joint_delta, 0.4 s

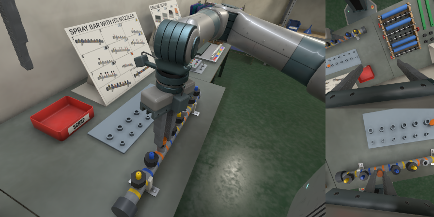R joints 93 24 -86 127 -85 93 110, 431 -48 99, 0 0 -100, -11 -99 0, 21. L joints 125 37 -103 92 -62 98 -126, 594 222 319, 0 0 -100, 0 100 0, 128. Torso joints 562. Base. Camera 243 244 470, 45 -65 -61, -77 -63 10

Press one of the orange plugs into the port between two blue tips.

R487500491502481495501479 B500500500
